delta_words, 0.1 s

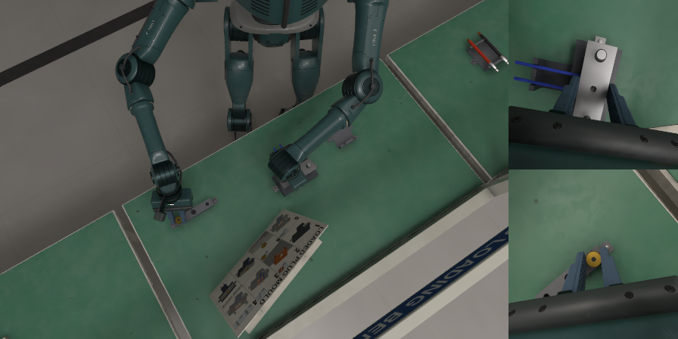R -225 1083 171, 3 90 -44, -100 -1 -7, 21. L 144 1060 315, 30 94 18, 53 -1 -85, 41. Base. Camera 1117, 1 96 29, 100 -1 0

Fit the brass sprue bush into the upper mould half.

R right 0 close 21 L down 4 tipleft 1 close 10 B500500500
